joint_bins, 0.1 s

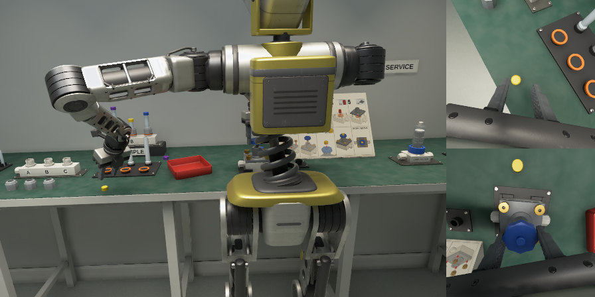R joints 82 11 -96 97 -99 84 -112, 381 21 124, 0 0 -100, -31 95 0, 54. L joints 94 122 -130 120 -151 47 78, 223 566 65, 35 42 -84, 76 -64 -1, 38. Torso joints 480. Base. Camera -751 155 451, 95 0 -30, -1 -100 -3

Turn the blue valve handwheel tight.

126 128 130 127 127 130 172 109 128 128 128 128 128 128 128 89 128 128 128 128
